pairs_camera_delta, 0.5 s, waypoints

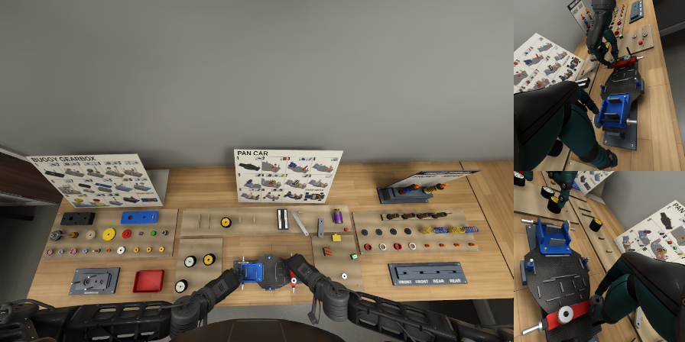R 144 376 729, 1 36 93, -68 -68 27, 7, tips 16 31 124, 16 62 125, 7 44 63, -10 43 56. L -94 407 676, 0 36 93, -81 54 -21, 48, tips 15 -3 125, 15 -90 126, 6 -43 74, -10 -40 66. Base. Head 0 69. Camera 887, 0 -36 -93

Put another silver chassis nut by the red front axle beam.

R: position x=+0 y=+3 z=+7 rotation rx=+0.2 ry=+0.2 rz=-0.1 grip=-7 thumb thumb_x=+1 thumb_y=+11 thumb_z=-3 index index_x=+1 index_y=-10 index_z=-3 middle middle_x=+0 middle_y=+0 middle_z=+0 ring ring_x=+0 ring_y=-1 ring_z=+1 | L: position x=+0 y=+0 z=+0 grip=+1 thumb thumb_x=+0 thumb_y=+0 thumb_z=+0 index index_x=+0 index_y=+0 index_z=+0 middle middle_x=+0 middle_y=+0 middle_z=+0 ring ring_x=+0 ring_y=+0 ring_z=+0 | head pan=-0.1 tilt=+0.0
